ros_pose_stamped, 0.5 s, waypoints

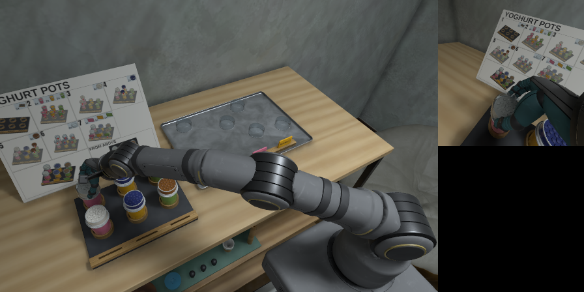R 541 508 99, -3 49 -87, 100 6 0, 50, tips 13 7 104, 18 69 105, 3 70 105. Base. Camera 6 434 738, 58 -36 -73, -48 -88 5
pose: {position: {x: 0.5411, y: 0.5078, z: 0.0991}, orientation: {x: -0.663, y: -0.703, z: -0.175, w: 0.185}}
gripper: {position: 0.0499}
thumb: {thumb_x: 0.0128, thumb_y: 0.0070, thumb_z: 0.1043}
index: {index_x: 0.0185, index_y: 0.0689, index_z: 0.1052}
middle: {middle_x: 0.0034, middle_y: 0.0702, middle_z: 0.1051}
base: {forward: 0.0000, left: 0.0000, turn_left: 0.000}

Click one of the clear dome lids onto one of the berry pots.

pose: {position: {x: 0.5405, y: 0.5078, z: 0.1101}, orientation: {x: -0.664, y: -0.703, z: -0.176, w: 0.186}}
gripper: {position: 0.0361}
thumb: {thumb_x: 0.0157, thumb_y: 0.0375, thumb_z: 0.0983}
index: {index_x: 0.0171, index_y: 0.0502, index_z: 0.1021}
middle: {middle_x: 0.0033, middle_y: 0.0578, middle_z: 0.1030}
base: {forward: 0.0001, left: -0.0001, turn_left: 0.000}
